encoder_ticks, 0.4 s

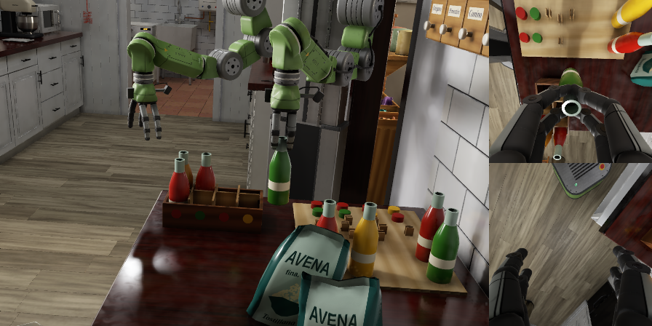R joints 24 -32 85 55 127 138 42, 419 -350 165, 0 0 -100, 49 87 0, 126, tips 18 -74 147, 18 74 147, -18 74 147, -18 -74 147. L joints -3 -3 82 36 115 154 -36, 538 175 249, 0 1 -100, 90 44 0, 0, tips 19 5 144, 18 -4 145, -18 -4 145, -18 5 145. Torso joints 835. Base. Camera 1609 632 604, -84 -43 -33, -48 88 6
2325,1686,3013,2676,3497,3620,2531,126,18,-74,147,18,74,147,-18,74,147,-18,-74,147,2014,2018,2976,2456,3354,3795,1640,0,19,5,144,18,-4,145,-18,-4,145,-18,5,145,835,0,0,2048

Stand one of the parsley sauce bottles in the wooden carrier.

2326,1685,3018,2678,3489,3631,2522,126,18,-74,147,18,74,147,-18,74,147,-18,-74,147,1891,2172,2876,2375,3418,3723,1825,0,19,-23,125,18,36,112,-18,37,111,-18,-37,110,831,0,0,2048
